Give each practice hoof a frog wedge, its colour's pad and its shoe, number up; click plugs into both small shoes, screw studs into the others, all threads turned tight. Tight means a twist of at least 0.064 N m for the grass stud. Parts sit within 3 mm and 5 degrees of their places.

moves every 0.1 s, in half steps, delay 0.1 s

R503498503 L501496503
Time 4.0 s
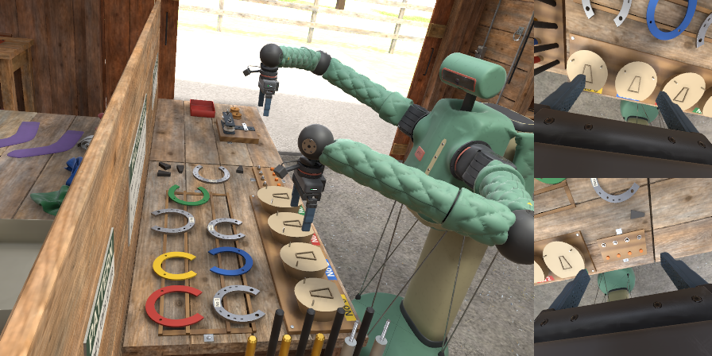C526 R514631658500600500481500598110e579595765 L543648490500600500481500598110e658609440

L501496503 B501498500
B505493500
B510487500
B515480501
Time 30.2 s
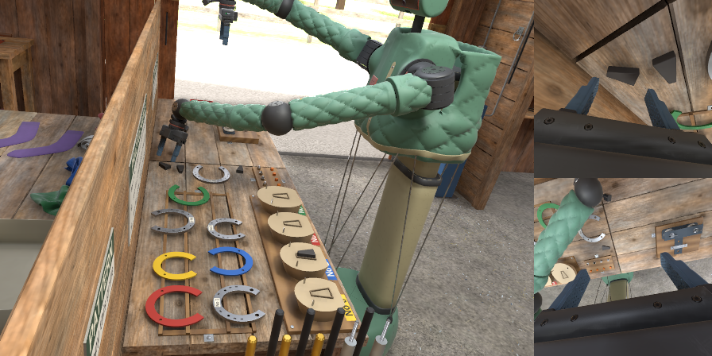C526 R464579701500600500480500598110e530541808 L419698657478592466583499445072e530615597

hold
hold
hold
hold
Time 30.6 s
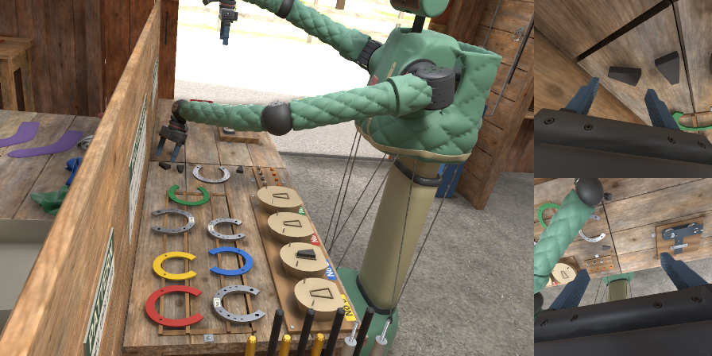C526 R465578700500600500480500598110e530541808 L419698656478591466583500445072e529616599

hold
L503498497
hold
hold
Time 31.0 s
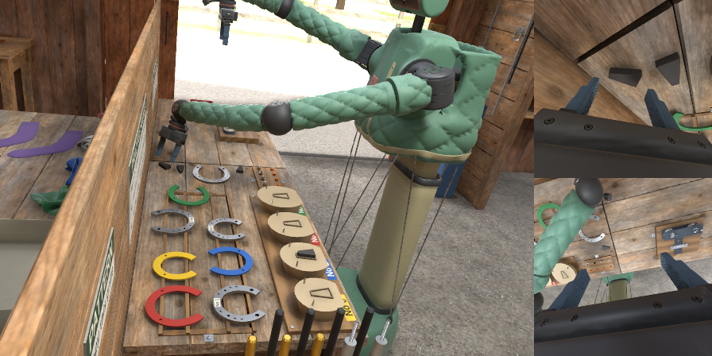C526 R464579701500600500480500598110e530541808 L419699656478591466583500444072e530616599

hold
hold
L501510498
L501524498
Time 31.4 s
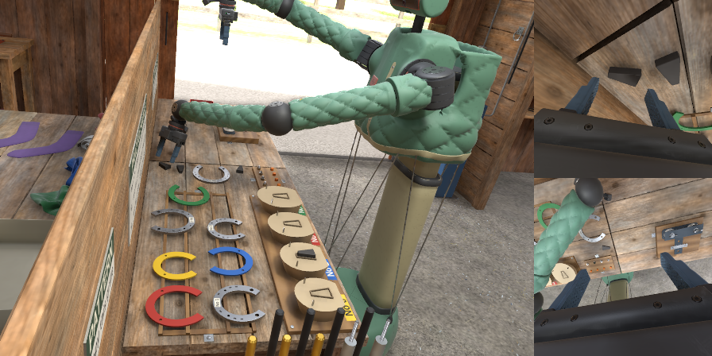C526 R465578701500600500480500598110e530541808 L419699656478591466583500444072e530616599

L503530499
L503524499
L504514500
hold
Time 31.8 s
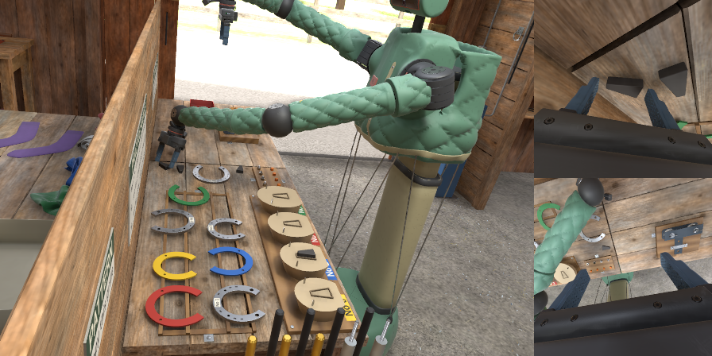C526 R464579701500600500480500598110e530541808 L418705656478591466583500445072e530619601

hold
L503496499500500500477
L503496499
hold
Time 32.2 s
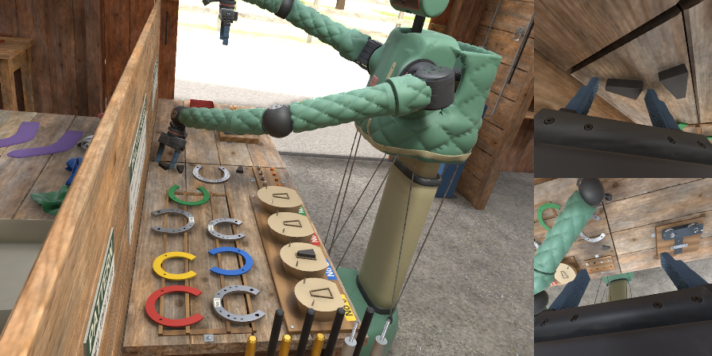C526 R465578701500600500480500598110e530541808 L418705656478591466583500444072e530619602

hold
hold
hold
L503496497499500502496
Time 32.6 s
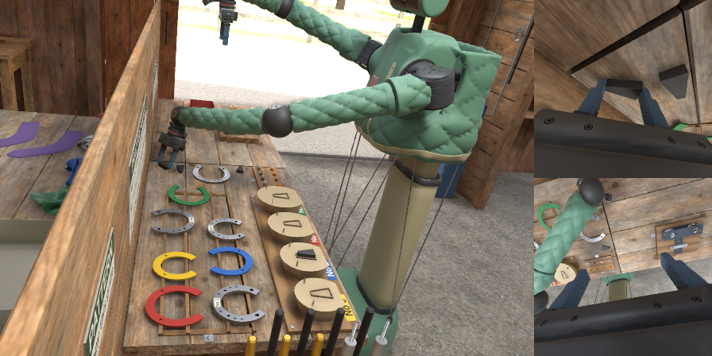C526 R464579701500600500480500598110e530541808 L418705656478591466583500444052e530619602

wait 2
L504496500
hold
L505492498
L509468493
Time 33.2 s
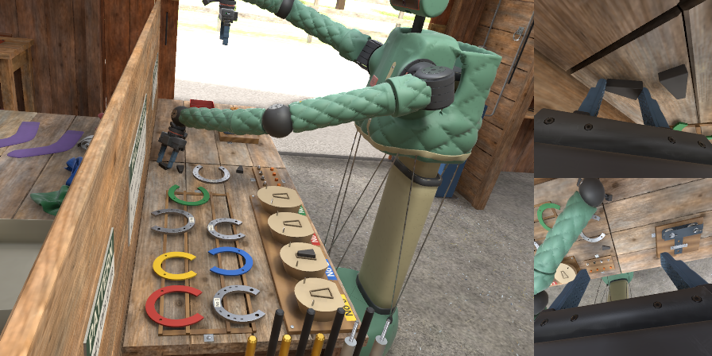C526 R465579701500600500480500598110e530541808 L419705656477591466583500444051e530619602

L519444484503498499500
L551440458503492499500
L587454429503484497500
L606468413502482494500
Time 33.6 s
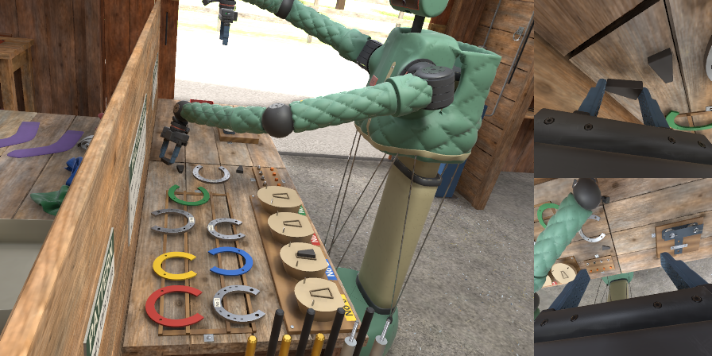C526 R464579701500600500480500598110e529541808 L423697652478591466584500446051e530615590

L612476409502480494500
L614480408501480496500
L616482409501480496500
L616480411500480496500
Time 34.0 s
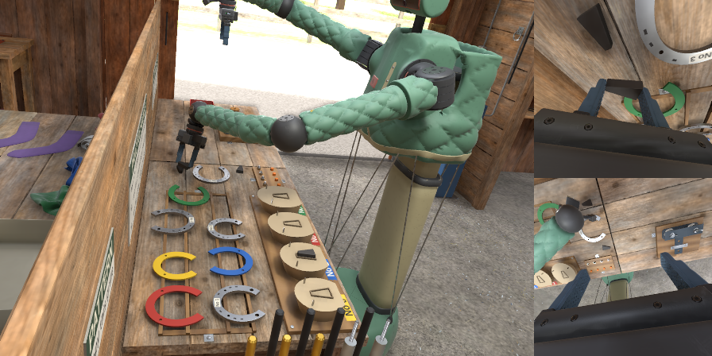C526 R465578700500600500480500598110e530541808 L445692634484592465591500458051e538616561

L613480412500480494500e551500404
L612480409500480494500
L613480407500480496500
L617480407500480496500
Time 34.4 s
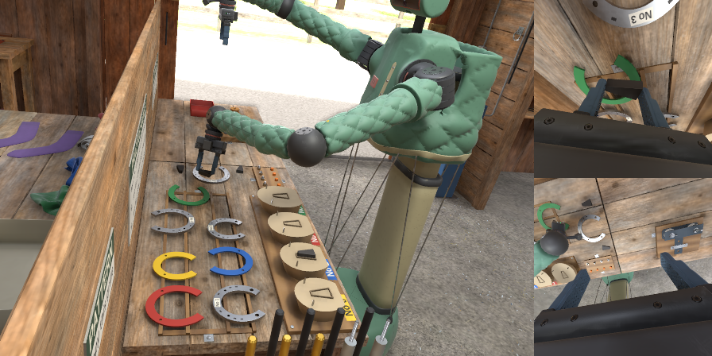C526 R465578701500600500480500598110e530541808 L469688616491593464596498471051e551615537

L614480410500480496500
L615480408499480497500
L615480408499480497500e580490418
L615482408500480496500e586486420
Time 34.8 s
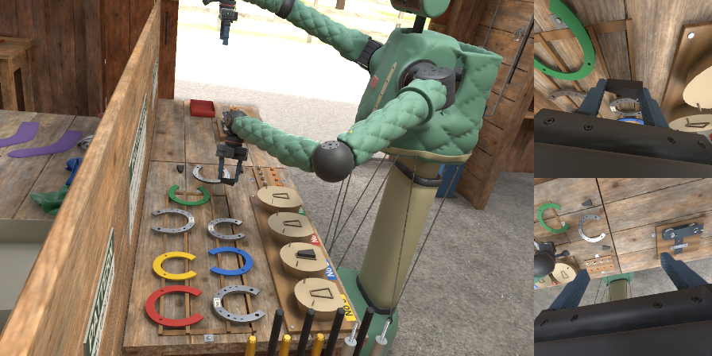C526 R465578701500600500480500598110e530542808 L492684597498593463599496484051e568615516

L614484410498480495500e587486427
L616490409497480497500e593484430
L615494408497480497500e598486434
L614494408497480497500e605486437
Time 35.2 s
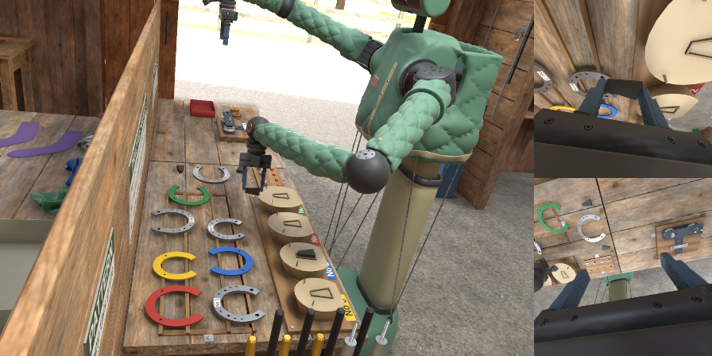C526 R465578701500600500480500598110e530541808 L516681578505592462600494498051e588611499

L615496406497480497500e607478442
L612496409497482497500
L604502419497482497500
L574522444497486497500
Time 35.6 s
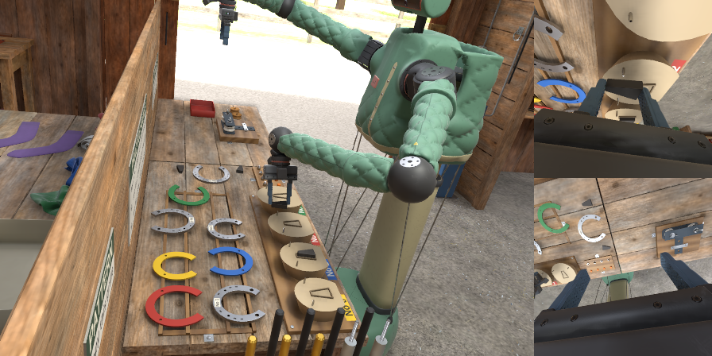C526 R465578700500600500480500598110e530542808 L539680559511592461599493512051e612605485

L539536473
L514528491
L503510499
hold
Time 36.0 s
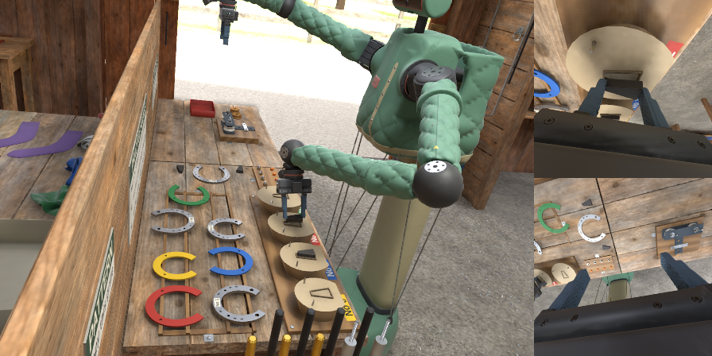C526 R465578700500600500480500598110e530542808 L549686551515591461598491518051e623605482

hold
hold
hold
L501496503
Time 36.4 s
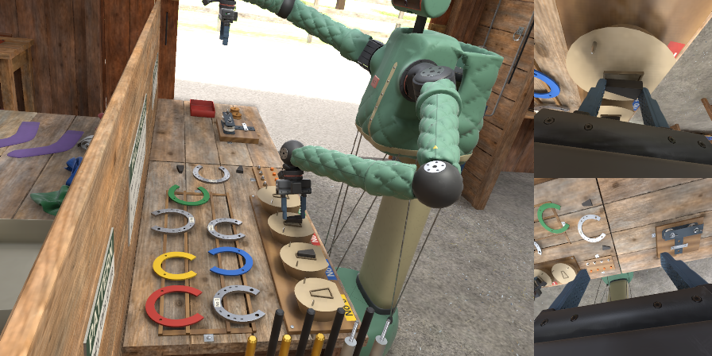C526 R465578700500600500480500598110e530542808 L549686551515591461598491518051e624605482

hold
hold
L501496503
hold
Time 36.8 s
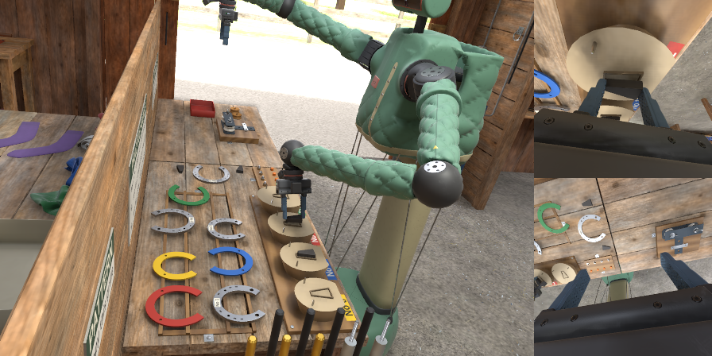C526 R465578700500600500480500598110e530542808 L549686551515591461598491518051e623605482

hold
L504504501
L502512501
L498510499
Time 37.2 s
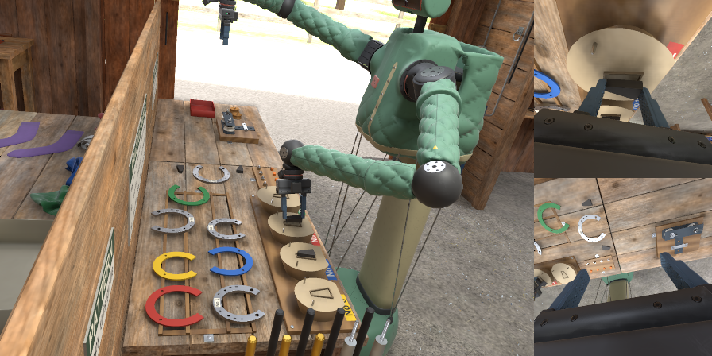C526 R465578700500600500480500598110e530542808 L549686551515591461598491518051e623605482

L496502499
L498500499498500506500
L501502503498500510500
L504502501497500512500
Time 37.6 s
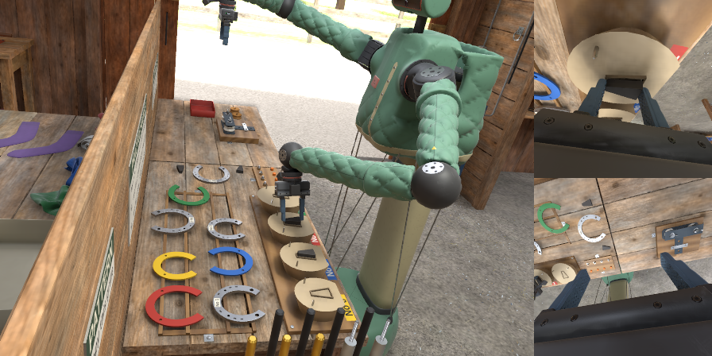C526 R465578700500600500480500598110e530542808 L548688551514591461598493518051e623606482

L504502501497500512500
hold
hold
hold
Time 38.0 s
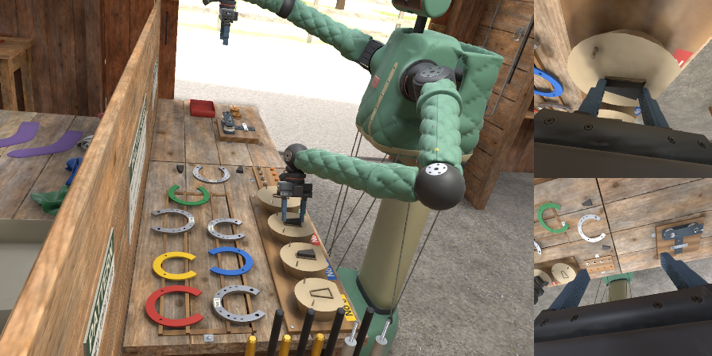C526 R465578700500600500480500598110e530542808 L549689551507591459598500518051e625606481

hold
hold
L502496501500500500511
hold
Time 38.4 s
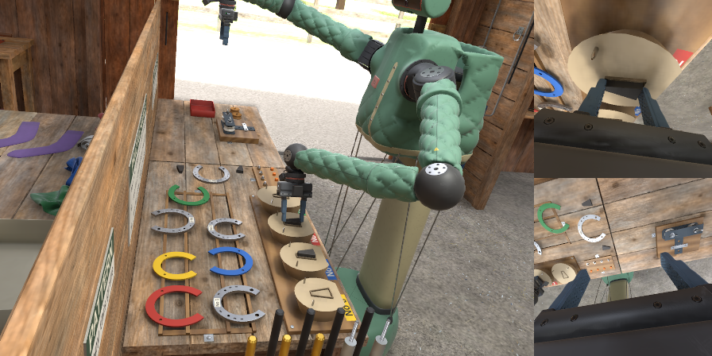C526 R465578700500600500480500598110e530542808 L549689551508591459598500518051e625606481

hold
hold
L499484508500504500500
L495458517501510496500e477488504
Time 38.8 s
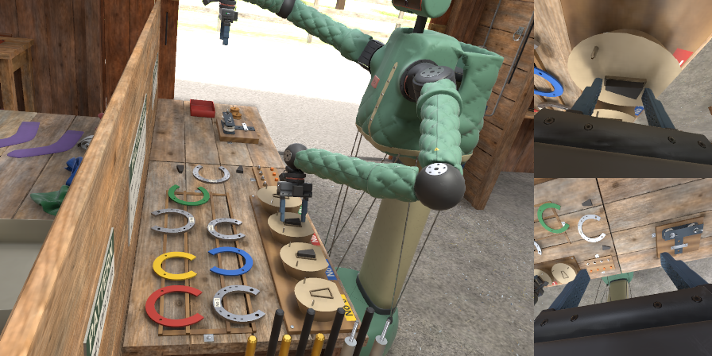C526 R465578700500600500480500598110e530542808 L549689551508591460598500518062e625606481

L481450546507532488490e450490512
L463462591514564476500e411502529
L450480624518588466500
L445486637520598467500
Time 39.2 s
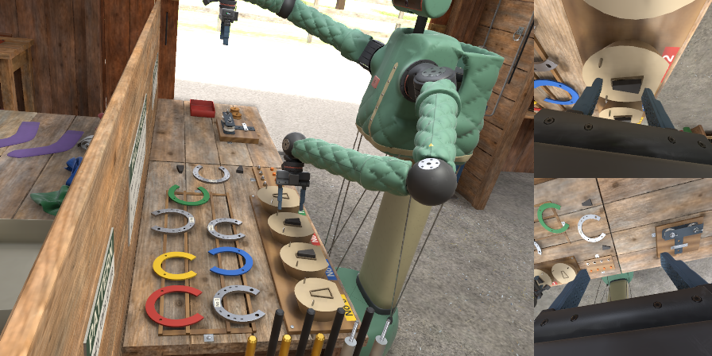C526 R465578700500600500480500598110e530542808 L545682561506593463599491494053e616604484

L446492636519598469500
L446494634520600471500e377510569
L446500634519600473500e380504574
L449506633520600478500e388508580
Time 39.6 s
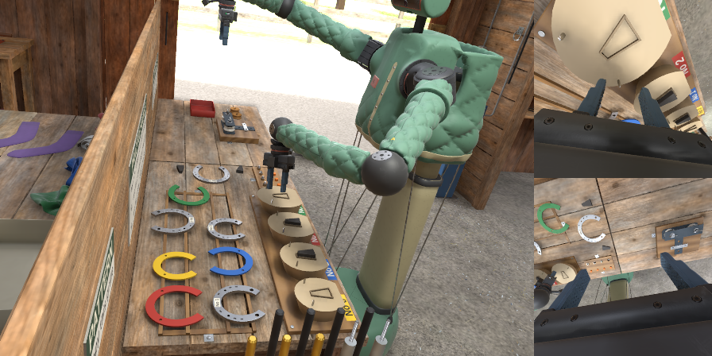C526 R464579700500600500480500598110e530542808 L532680589505596472566475429052e591608496

L450514631519600480500e395510585
L448522630518602481500
L445526631517602485500
L446528629518600488500
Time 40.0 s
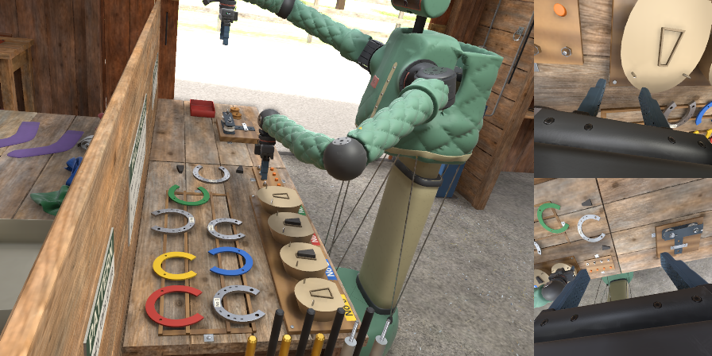C526 R465578701500600500480500598110e530542808 L521683617504598481496481402052e569609513

L448528630517602490500
L449528626516600493500e426506599
L449528626517600496500
L447526627516602498500
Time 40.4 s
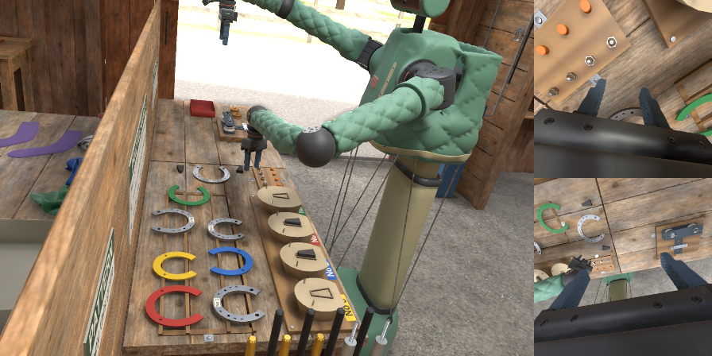C526 R464579701500600500480500598110e530541808 L509690644502600490430495429052e552611534

L456530605513586499500
L472536571510558502500
L487532532506530502500
L497514507
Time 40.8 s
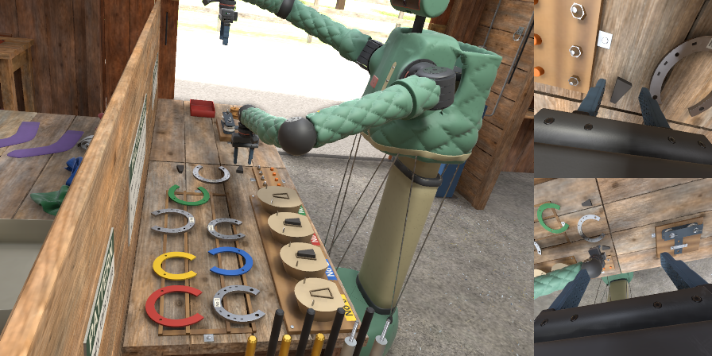C526 R464579701500600500480500598110e530541808 L500695665501600498403500477052e542612551

L501502498
hold
hold
hold
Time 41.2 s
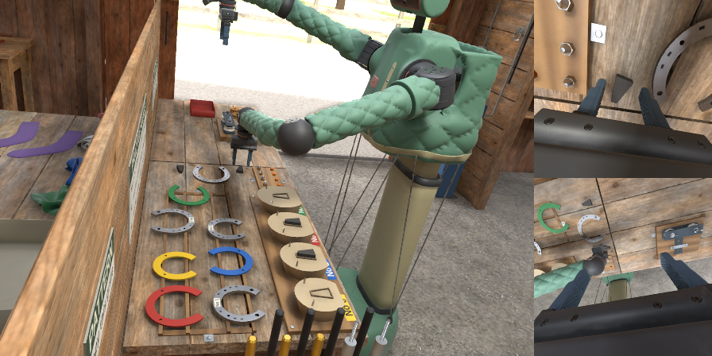C526 R465578700500600500480500598110e530541808 L499699668500600500401500485052e541614553

hold
L501498496
hold
hold
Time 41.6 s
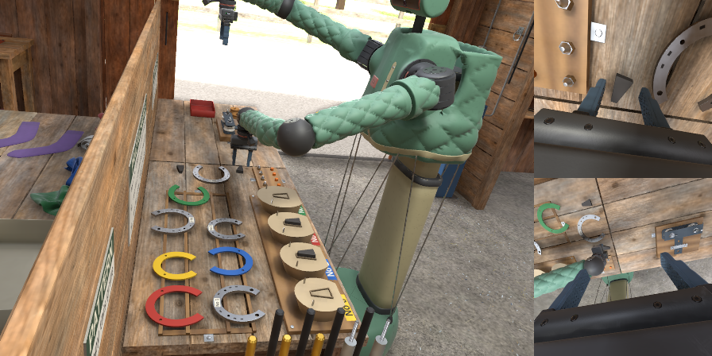C526 R464579701500600500480500598110e530541808 L499699668500600500401500485052e541614553

hold
hold
L501512498
L500526500
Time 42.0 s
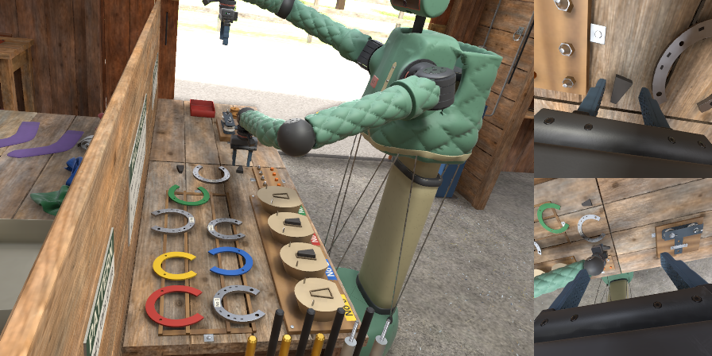C526 R465578701500600500480500598110e530541808 L499699668500600500401500485052e541614552

L501532498
L501528498
L503516499
L503504499
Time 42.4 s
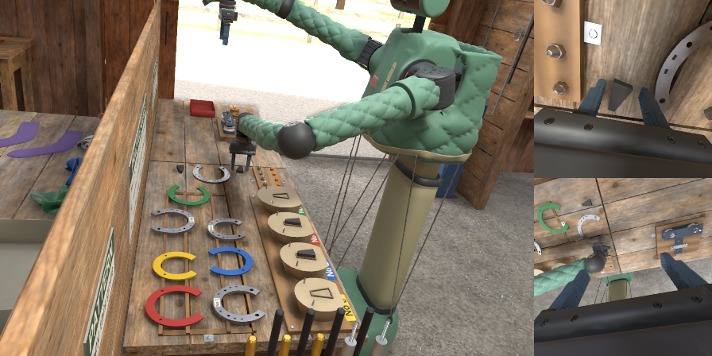C526 R464579701500600500480500598110e530541808 L499705668500600500401500485052e542617554

hold
L503496499500500500475
L503496499
hold
hold
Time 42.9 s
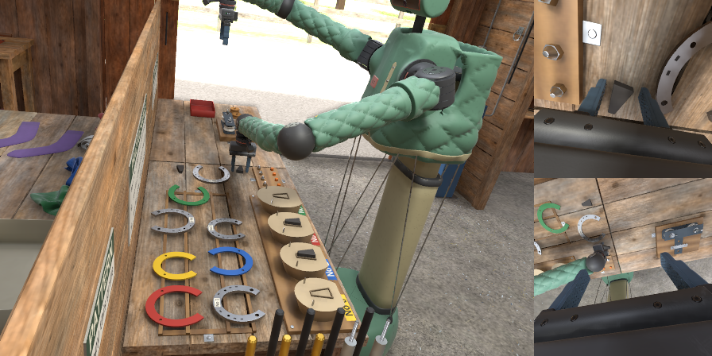C526 R465578701500600500480500598110e530541808 L499706668500600500401500485042e542617554

hold
hold
L503496499500500500496
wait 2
L505470493502498501500
L511444483500490500500
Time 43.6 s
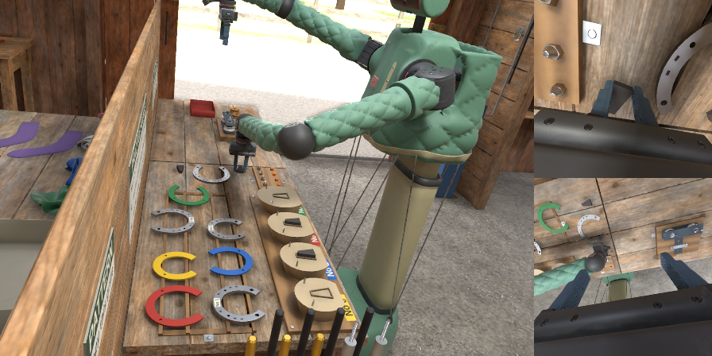C526 R464579701500600500480500598110e530541808 L499706668500600500401500485031e542617554

L532434453501466498500
L557442422501442496500
L568450400500428496500e557492402
L573456394498424495500e566494399
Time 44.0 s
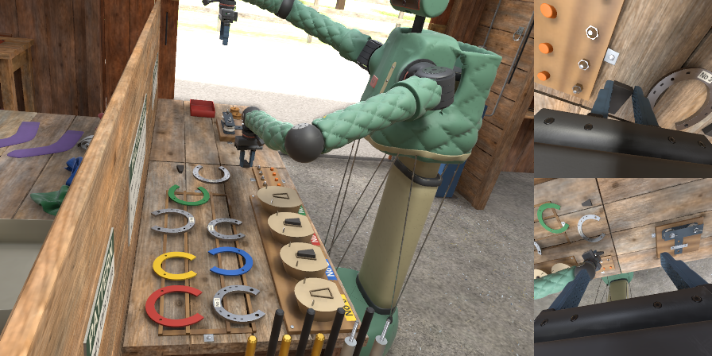C526 R464579701500600500480500598110e530541808 L506693656501600501410501457031e547613542

L574458390498420495500e574494401
L576462391498420495500e583496402
L575464394498420495500e587494408
L576468391496420494500e596494407
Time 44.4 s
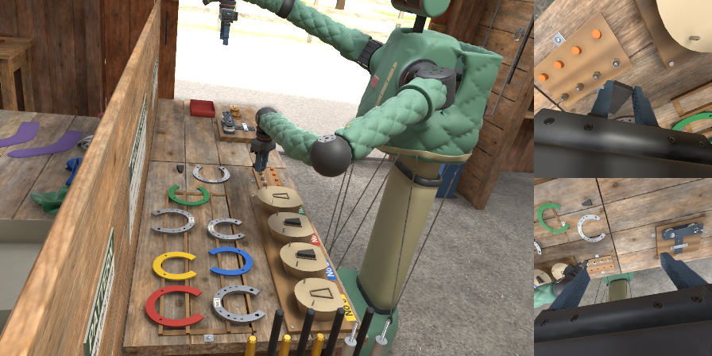C526 R465578701500600500480500598110e530541808 L522685633504600501448503414031e563611520

L574476390496420494500e601492414
L576484386496418494500e612490414
L574492392496420494500e612490424
L569502398494426493500e606490435
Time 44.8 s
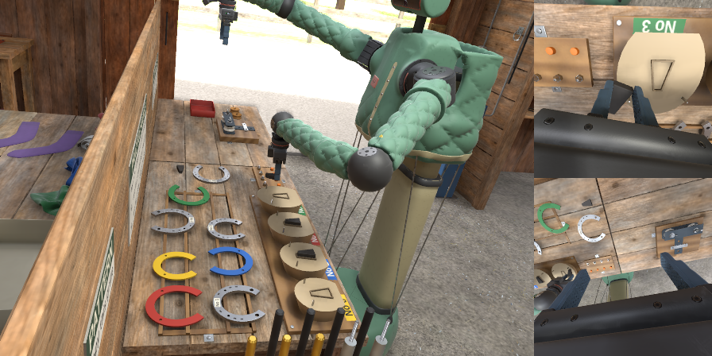C526 R465578701500600500480500598110e530541808 L537680610507600502505501400031e586609500

L550522429496448494500
L526536463497474497500
L509530488498490499500
hold
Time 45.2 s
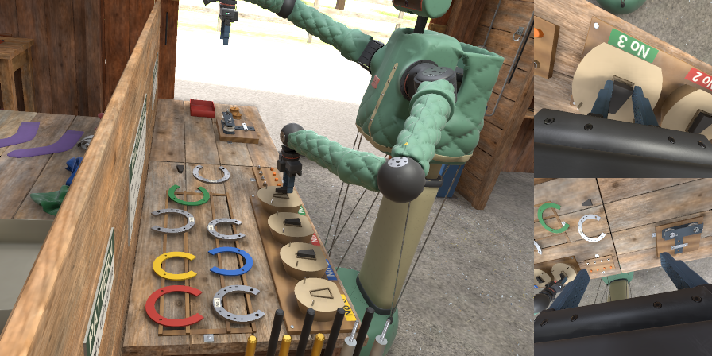C526 R465578700500600500480500598110e530542808 L546686597509600502536498407031e603608490

hold
hold
hold
hold
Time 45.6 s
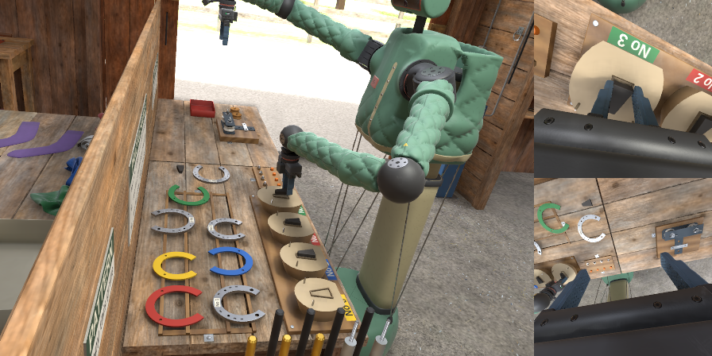C526 R464579700500600500480500598110e530542808 L546686597509600502537498407031e604609490

hold
L502498501
hold
hold
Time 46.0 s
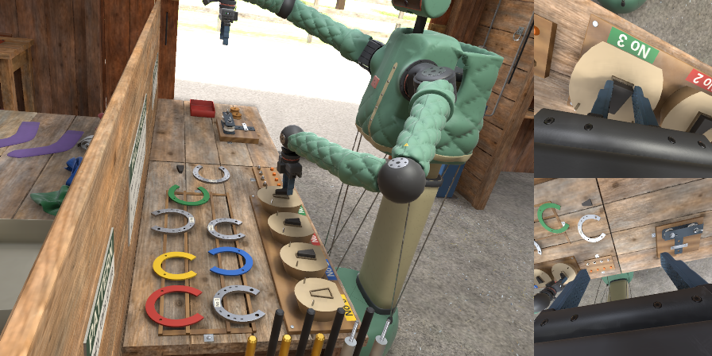C526 R465578700500600500480500598110e530542808 L546686597509600502537498407031e604609490

hold
L504504501
L502512501
L498510499
L496502500
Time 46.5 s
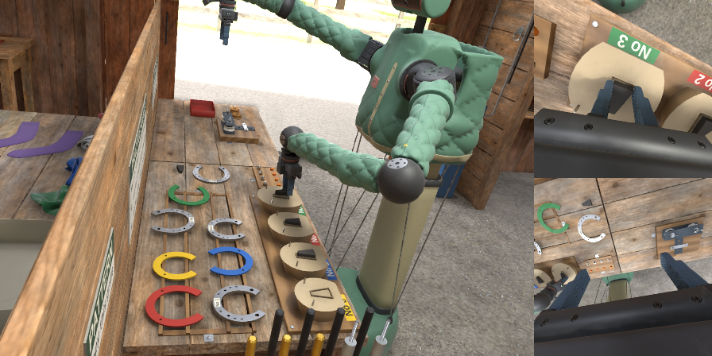C526 R465578700500600500480500598110e530542808 L546688598509600502537498407031e604610490

L497500501498500506500
L500504500498500510500
L504506500497500512500
L504504501498500510500
